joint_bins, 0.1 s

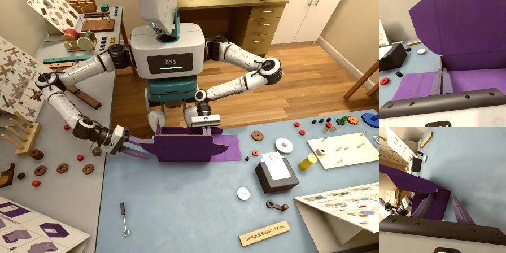R joints 84 65 -88 104 -50 50 -156, 482 -141 70, 15 79 -60, 4 -61 -79, 60. L joints 103 31 -126 135 -162 86 120, 503 121 34, 88 -2 -48, -3 -100 -1, 2. Torso joints 230. Base. Camera 879 -29 771, -58 10 -81, 15 99 1

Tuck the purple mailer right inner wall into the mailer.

127 126 128 128 129 126 129 119 128 128 128 128 128 128 128 1 128 128 128 128
